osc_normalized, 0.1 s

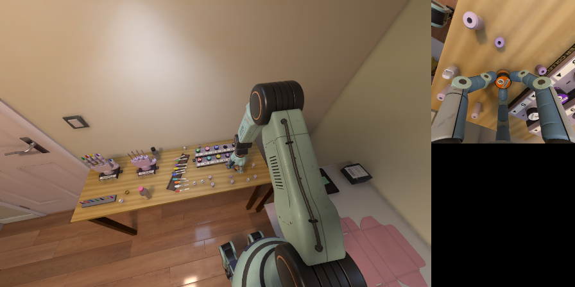R 442 -73 718, 0 0 -100, 100 -1 0, 27, tips 0 -21 147, 18 11 147, -19 11 147. Base. Camera 46 187 1506, 61 -19 -77, -30 -95 0

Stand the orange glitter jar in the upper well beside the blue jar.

[0.000, 0.000, 0.000, 0.000, 0.000, 0.000, 0.84, 0.000, 0.005, -0.007, -0.027, -0.012, -0.016, 0.024, -0.010, -0.016, 0.000, 0.000, 0.000]
